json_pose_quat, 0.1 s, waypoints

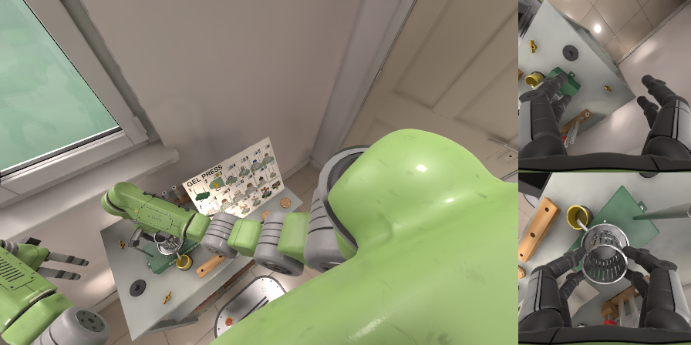R 492 107 133, -12 0 -99, 68 72 -8, 50, tips 19 -33 146, 18 33 146, -18 32 146, -18 -33 146. L 531 365 235, 0 0 -100, 69 73 0, 107, tips 18 62 147, 18 -61 147, -18 -62 147, -18 62 146. Base. Camera 92 -43 845, 47 -36 -80, -61 -79 0
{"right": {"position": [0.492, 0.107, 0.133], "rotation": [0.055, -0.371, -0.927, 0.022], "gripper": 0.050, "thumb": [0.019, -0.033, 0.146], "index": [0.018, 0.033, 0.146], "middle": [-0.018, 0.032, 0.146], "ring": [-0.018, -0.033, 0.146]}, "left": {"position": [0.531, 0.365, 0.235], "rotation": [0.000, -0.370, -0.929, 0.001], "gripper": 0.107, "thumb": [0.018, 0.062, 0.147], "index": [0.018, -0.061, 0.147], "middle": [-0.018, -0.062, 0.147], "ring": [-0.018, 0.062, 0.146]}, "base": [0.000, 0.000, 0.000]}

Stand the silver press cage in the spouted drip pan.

{"right": {"position": [0.487, 0.107, 0.128], "rotation": [0.007, -0.371, -0.928, 0.003], "gripper": 0.035, "thumb": [0.019, -0.017, 0.142], "index": [0.020, 0.010, 0.140], "middle": [-0.016, 0.010, 0.140], "ring": [-0.016, -0.010, 0.140]}, "left": {"position": [0.531, 0.364, 0.235], "rotation": [0.000, -0.370, -0.929, 0.000], "gripper": 0.108, "thumb": [0.019, 0.062, 0.147], "index": [0.018, -0.062, 0.147]}}
